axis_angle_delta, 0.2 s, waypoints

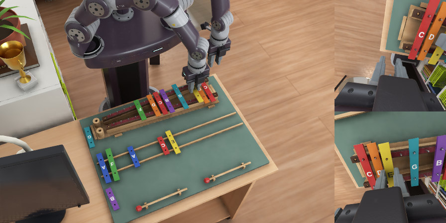R 321 157 86, 0 0 -100, -1 -100 0, 19. L 252 281 117, 0 0 -100, 0 -100 0, 25. Base. Camera 1063 -299 1189, -51 23 -83, 40 92 1

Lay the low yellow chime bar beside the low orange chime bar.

right position: 0.2 -0.1 -0.2; rotation: -0.23 -0.75 0.62 0.6; gripper: 0.0
left position: 0.0 -0.1 0.1; rotation: 0.32 -0.77 -0.55 0.4
base: 0.1 0.1 0.0
